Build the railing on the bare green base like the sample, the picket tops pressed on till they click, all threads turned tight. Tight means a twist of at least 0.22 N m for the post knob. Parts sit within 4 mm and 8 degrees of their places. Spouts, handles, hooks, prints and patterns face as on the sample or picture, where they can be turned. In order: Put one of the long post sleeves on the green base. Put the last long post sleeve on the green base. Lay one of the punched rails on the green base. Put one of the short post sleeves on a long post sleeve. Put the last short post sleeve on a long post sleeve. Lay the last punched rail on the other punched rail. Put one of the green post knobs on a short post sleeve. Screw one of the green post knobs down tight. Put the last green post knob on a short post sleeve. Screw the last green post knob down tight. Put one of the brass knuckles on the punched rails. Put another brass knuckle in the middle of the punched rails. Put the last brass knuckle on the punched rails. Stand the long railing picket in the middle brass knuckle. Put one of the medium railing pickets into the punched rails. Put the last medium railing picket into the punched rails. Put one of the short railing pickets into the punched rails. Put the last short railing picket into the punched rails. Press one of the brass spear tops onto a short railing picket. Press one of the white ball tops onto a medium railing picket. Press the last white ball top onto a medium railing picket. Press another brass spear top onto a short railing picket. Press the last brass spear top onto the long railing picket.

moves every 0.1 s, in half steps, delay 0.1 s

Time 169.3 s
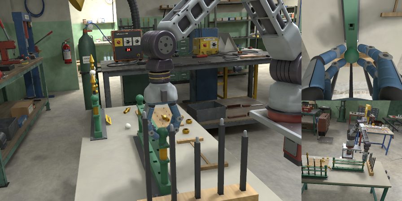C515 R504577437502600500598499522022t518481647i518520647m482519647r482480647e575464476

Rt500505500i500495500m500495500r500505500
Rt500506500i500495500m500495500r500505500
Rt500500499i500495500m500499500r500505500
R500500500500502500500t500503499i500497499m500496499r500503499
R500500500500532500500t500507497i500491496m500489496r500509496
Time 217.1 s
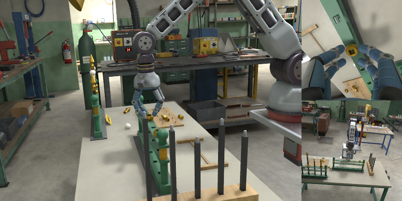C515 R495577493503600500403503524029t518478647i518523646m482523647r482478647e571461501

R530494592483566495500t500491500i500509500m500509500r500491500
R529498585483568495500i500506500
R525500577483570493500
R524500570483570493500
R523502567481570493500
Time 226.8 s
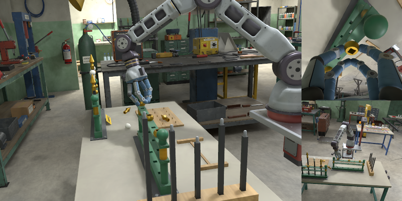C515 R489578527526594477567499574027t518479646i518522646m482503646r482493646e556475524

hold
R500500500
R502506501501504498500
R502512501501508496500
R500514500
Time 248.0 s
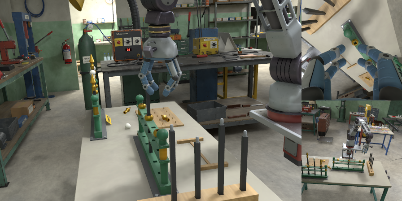C515 R504546439499599512405495531026t518479646i518521646m482521646r482479647e585457480

R515506383507436492500
R514510385507446494500
R511516397504460495500
R506528436503478497500
R502540475501492498500
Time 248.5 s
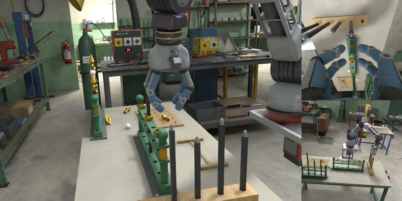C515 R508549410498598517402501482027t518479646i518522646m482521646r482479647e581467462

R501528496
R500510500
hold
hold
R500514500
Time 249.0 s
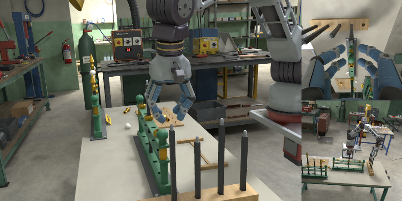C515 R508554409498598518402501481027t518479646i518522646m482521646r482479647e579470459

R498530499499498502500
R498540499
R500538500
R498536499
R500528500
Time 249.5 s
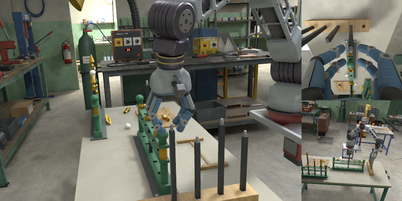C515 R508562409497598517402500480027t518479646i518522646m482521646r482479647e579471458

R500518500
hold
R500500500
Rt500501500i500499500m500499500r500502500
Rt500505500i500495500m500496500r500505500
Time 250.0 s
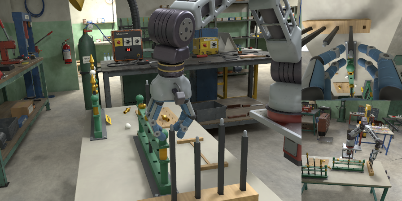C515 R508565409497598517402500480027t518479646i518522646m482521646r482479647e578472458

hold
Rt500505500i500495500m500496500r500505500
Rt500505500i500495500m500495500r500505500
Rt500505500i500495500r500505500
Rt500505500i500495500m500495500r500505500
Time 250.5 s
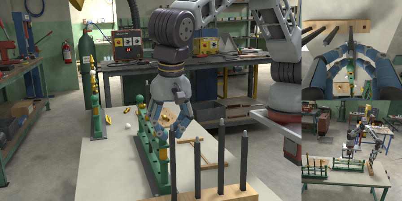C515 R508565409497598517402500480013t518486647i518515646m482516646r482485647e578472458

Rt500505500i500495500m500495500r500505500
Rt500499500i500500499m500495500r500505500
Rm500495500r500505500
Rt500499499i500500499m500495500r500505500
Rm500495500r500504500
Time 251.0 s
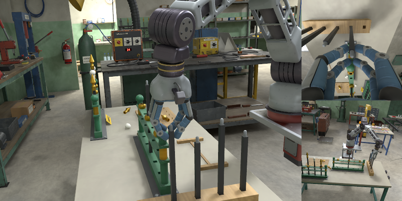C515 R508565409497598517402500480011t518487647i518514646m482509647r482492647e578472458

Rt500502499m500499499r500502499
Rt500516493i500479491m500480489r500521488
Rt500529483i500461475m500463472r500538471
Rt500536475i500452461m500454458r500546457
Rt500534476i500453462m500455460r500545459
Rm500456461
hold
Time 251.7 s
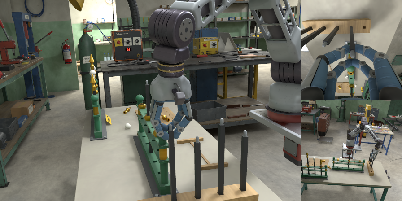C515 R508565409497598517402500480005t518491645i518512645m482505645r482496645e578472458

hold
R500480500
R500462500
R500440500
R499424502
R495408507
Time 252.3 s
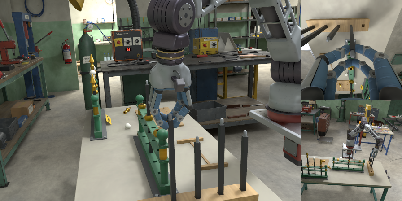C515 R508556409497598517402500480005t518491645i518512645m482505645r482496645e579471459

R487402512
R478404517
R473408524
R465416533
R457422543
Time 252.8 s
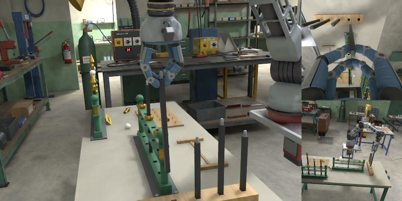C515 R502531413497599517402500480004t518491645i518512645m482505645r482496645e579468462

R451436553
R448450565
R452470576
R459484585500502500500
R473494595
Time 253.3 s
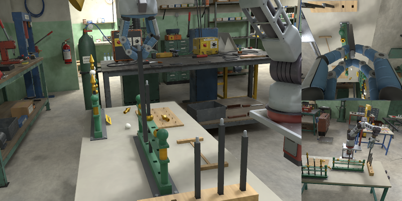C515 R490518431497599517402501480004t518491645i518512645m482505645r482496645e572470468

R484498599
R500498601
R513500602
R523498598
R527498588
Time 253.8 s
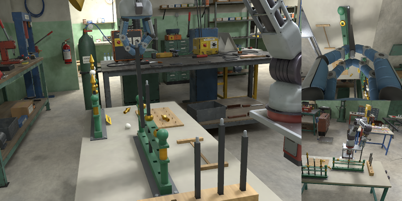C515 R489518458497599517402501481004t519491645i518512645m482505645r482496645e577460483

R527498571
R528498554
R523502539
R520508532
R510520519
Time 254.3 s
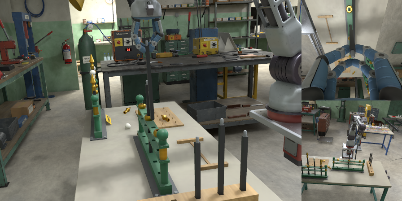C515 R496518474497599517402500481004t519491645i518512645m482505645r482496645e588452493

R503526508
R500518500
hold
hold
Rt500532478i500453462
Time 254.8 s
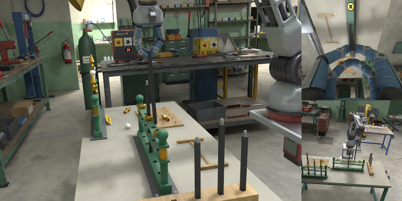C515 R497522476497599517402501481004t519491645i518512645m482505645r482496645e589451494

R500500500
R496502499
R494506498
R496506499
R498506499
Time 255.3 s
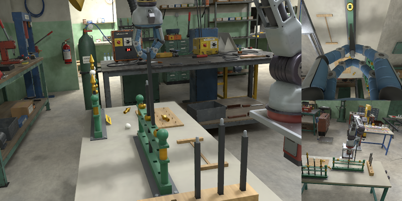C515 R496524475497599517402501481004t519491645i518512645m482505645r482496645e588451494

R496506500
R494508500
R496508499
R498508499
R500498500
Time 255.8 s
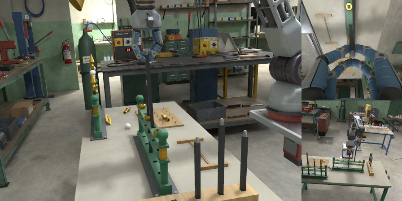C515 R495526475497599517402501481004t519491645i518512645m482505645r482496645e587452494

hold
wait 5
R503498499
R504496500
R503494499
hold
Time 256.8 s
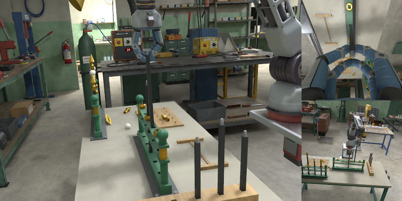C515 R495525475497599517402501481004t519491645i518512645m482505645r482496645e588452494

R503498499
hold
R504500500
R502506501
R500506500
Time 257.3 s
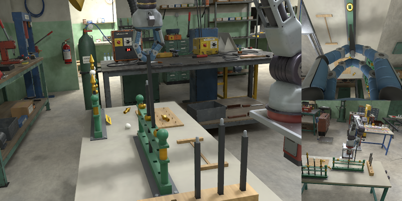C515 R496525475497599517402501481004t519491645i518512645m482505645r482496645e588451494

R498506499
R500506500i500453461
R500506500
R500504500
hold
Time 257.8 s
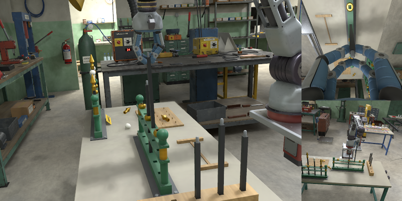C515 R496527475497599517402501481004t519491645i518512645m482505645r482496645e588452494

hold
R502520501
R504544501499500502500
R502558501
R504560500499498502500
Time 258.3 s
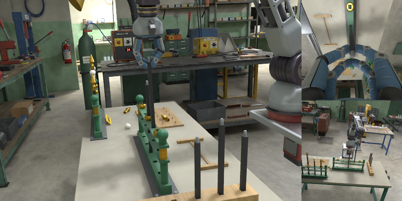C515 R496533475497599517402500481004t519491645i518512645m482505645r482496645e588452494

R503564499499498502500
R504562501
R504560501499500502500
R504554501
R503544499
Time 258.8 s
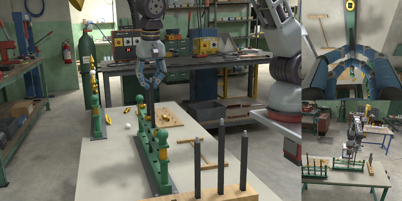C515 R497550475495598517402499480004t519491645i518512645m482505645r482496645e585453493

R500532500
R500516500
hold
hold
hold
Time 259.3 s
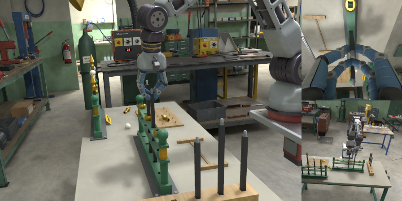C515 R497557475495598517402498480004t519491645i518512645m482505645r482496645e583455492

R500500500
R500504500
R500508500
R500510500
R500510500
R500508500
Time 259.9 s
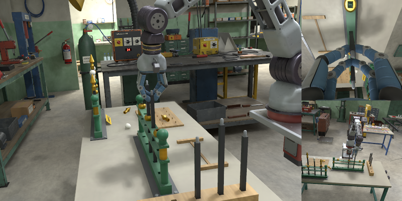C515 R497559475495598517402498480004t519491645i518512645m482505645r482496645e582455492

R500508500
R500508500
R500508500
R500506500
R500508500
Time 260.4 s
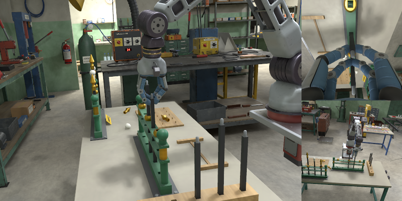C515 R497562475495598517402498480004t519491645i518512645m482505645r482496645e581456491

R500508500
R500508500
R500508500
R500506500
R500498500
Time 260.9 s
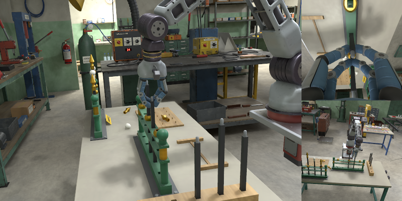C515 R497564475495598517402498480004t519491645i518512645m482505645r482496645e580456491

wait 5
R500500500t500528483i500457468m500460469r500540468
Rt500512494i500479490m500481490r500519489
Rt500499500i500499500m500499500r500501500
Ri500501500m500501500r500499500
hold
Rt500500499m500500499r500500499
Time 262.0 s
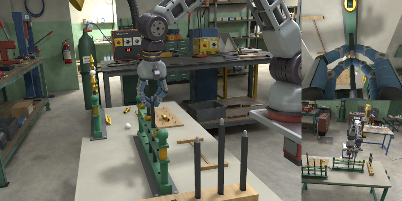C515 R497564475495599517402498480009t519489646i518514646m482508646r482494646e580456491

Rt500499499i500501499m500501499r500499499
Rt500494500i500505500m500506500r500494500
Rt500489501i500510501m500511501r500487501
Rm500511501r500487501
Rt500496501i500504501m500508501
Ri500499500
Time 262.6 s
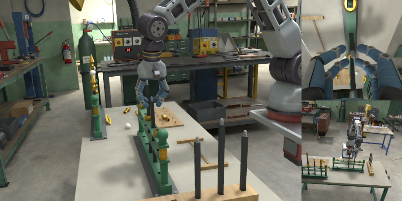C515 R497564475495599517402498480027t519479646i518522646m482516646r482484646e580456491

hold
R502482501
R503458497m500502500r500499500
R518444477
R536446448
